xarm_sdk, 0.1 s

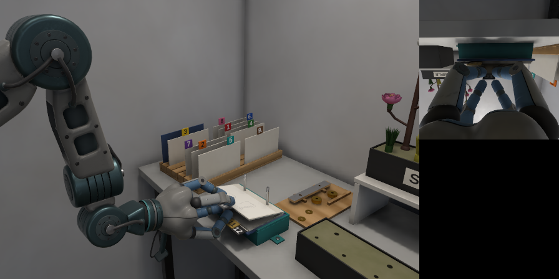R 739 -35 79, 97 -6 -24, 21 69 69, 22, tips 0 -21 157, 22 0 157, 0 20 157, -21 0 157. Base. Camera 359 -505 471, 56 75 -37, 80 -60 -2
arm.set_servo_cartesian([739.1, -35.1, 79.2, 108.8, 43.1, 99.4])
arm.set_gripper_position(119)
arm.move_thumb(0.0, -21.1, 156.9)
arm.move_index(21.5, 0.0, 156.5)
arm.move_middle(0.0, 20.4, 157.0)
arm.move_ring(-20.5, 0.0, 157.1)
base.move(0.0, 0.0, 0.0)

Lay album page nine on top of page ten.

arm.set_servo_cartesian([724.3, -34.8, 79.4, 108.9, 43.1, 99.8])
arm.set_gripper_position(134)
arm.move_thumb(0.0, -22.0, 156.9)
arm.move_index(21.8, 0.0, 156.6)
arm.move_middle(0.0, 22.0, 157.0)
arm.move_ring(-22.2, 0.0, 157.1)
